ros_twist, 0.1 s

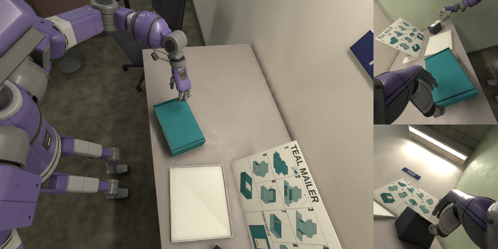R 481 -502 84, 84 22 -49, 48 13 87, 23, tips 15 28 124, 21 66 125, 4 66 125, -12 67 122. L 469 235 139, -15 13 -98, -46 87 19, 49, tips 15 -15 124, 21 -79 125, 4 -79 126, -12 -79 122. Base. Camera 416 -223 810, 12 41 -91, 99 -9 9

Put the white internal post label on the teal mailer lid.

right_twist: {linear: {x: 0.106, y: 0.027, z: -0.023}, angular: {x: 0.00, y: 0.00, z: 0.00}}
right_gripper: {position: 0.019}
right_thumb: {thumb_x: -0.001, thumb_y: 0.032, thumb_z: 0.000}
right_index: {index_x: 0.000, index_y: -0.034, index_z: 0.005}
right_middle: {middle_x: 0.000, middle_y: -0.032, middle_z: -0.001}
right_ring: {ring_x: 0.000, ring_y: -0.032, ring_z: 0.000}
left_twist: {linear: {x: 0.000, y: 0.000, z: 0.000}, angular: {x: 0.00, y: 0.00, z: 0.00}}
left_gripper: {position: 0.049}
left_thumb: {thumb_x: 0.000, thumb_y: 0.000, thumb_z: 0.000}
left_index: {index_x: 0.000, index_y: 0.000, index_z: 0.000}
left_middle: {middle_x: 0.000, middle_y: 0.000, middle_z: 0.000}
left_ring: {ring_x: 0.000, ring_y: 0.000, ring_z: 0.000}
cmd_vel: {linear: {x: 0.000, y: 0.000}, angular: {z: 0.00}}
